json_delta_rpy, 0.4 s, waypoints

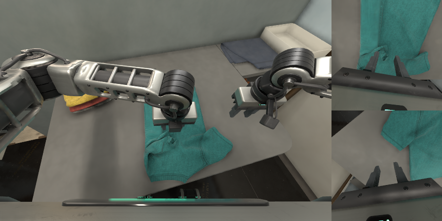R 358 -248 892, 14 0 -99, -1 100 0, 39. L 320 -22 875, 15 0 -99, 5 -100 1, 43. Base. Head 0 56. Camera 111 0 1278, 56 0 -83, 0 -100 0

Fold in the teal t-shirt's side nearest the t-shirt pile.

{"right": {"position": {"x": 0.8, "y": 1.0, "z": -0.1}, "rotation": {"roll": 0.4, "pitch": -0.7, "yaw": 0.0}}, "left": {"position": {"x": -30.0, "y": 0.0, "z": -50.0}, "rotation": {"roll": -0.1, "pitch": 5.1, "yaw": 2.1}, "grip": 0.42}, "head": {"pan": 0.0, "tilt": -0.1}}
